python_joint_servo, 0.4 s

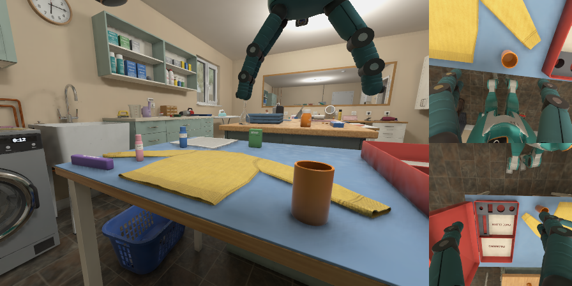R joints 21 141 43 94 -36 107 133, 359 -254 387, 0 0 -100, 0 100 0, 126, tips 0 -75 146, 12 74 147, -12 74 147. L joints 128 51 -70 105 -71 97 -5, 438 36 189, 0 0 -100, 0 -100 0, 126, tips 0 75 145, 12 -74 147, -12 -74 147. Torso joints 375. Base. Head 25 10. Camera 179 39 154, 89 42 -17, 42 -91 0
right.servo_j([0.360, 2.468, 0.757, 1.643, -0.620, 1.865, 2.313])
right.gripper.move(0.126)
right.move_thumb(0.000, -0.075, 0.146)
right.move_index(0.012, 0.074, 0.147)
right.move_middle(-0.012, 0.074, 0.147)
left.servo_j([2.237, 0.885, -1.224, 1.829, -1.237, 1.695, -0.092])
left.gripper.move(0.126)
left.move_thumb(0.000, 0.075, 0.145)
left.move_index(0.012, -0.074, 0.147)
left.move_middle(-0.012, -0.074, 0.147)
torso.move(0.375)
base.move(0.000, 0.000, 0.000)
head.move(0.435, 0.173)

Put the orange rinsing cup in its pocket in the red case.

right.servo_j([0.360, 2.468, 0.757, 1.643, -0.621, 1.866, 2.312])
left.servo_j([2.237, 0.885, -1.224, 1.830, -1.238, 1.694, -0.091])
base.move(0.019, 0.005, -0.078)
